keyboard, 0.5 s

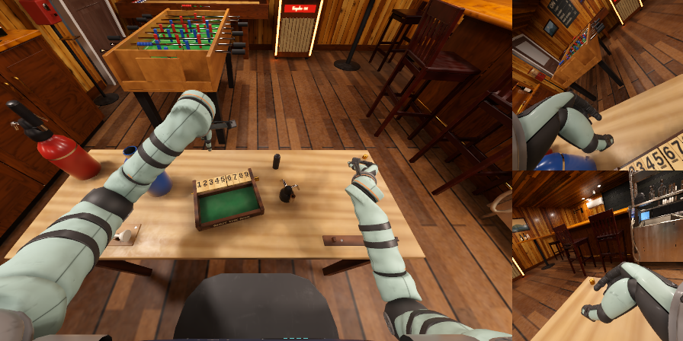R 375 487 404, -11 50 86, 99 -1 13, 18, tips 13 18 104, 13 61 105, 5 37 62. L -154 392 403, 1 100 0, 40 0 -91, 18, tips 12 -18 104, 13 -61 105, 5 -37 62. Base. Head 0 46. Camera 582, 1 80 60, 100 -1 0

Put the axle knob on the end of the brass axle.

R> d5 f3 w1 x1 L> d6 r1 w1 B -1 16 0.0
